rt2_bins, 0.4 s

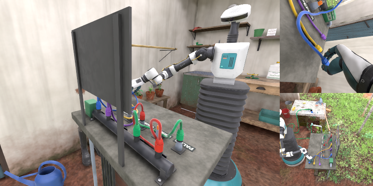R 402 -611 67, -19 -55 -81, 91 -42 7, 19, tips 15 30 124, 24 63 125, 6 65 125, -10 40 59, -21 40 53. Base. Camera 1198 -36 358, -81 -51 -29, -54 84 2

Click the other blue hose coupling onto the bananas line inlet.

0 129 130 132 128 128 128 245 128 128 129 128 128 128 128 128 128 128 129 127 128 129 127 128 128 128
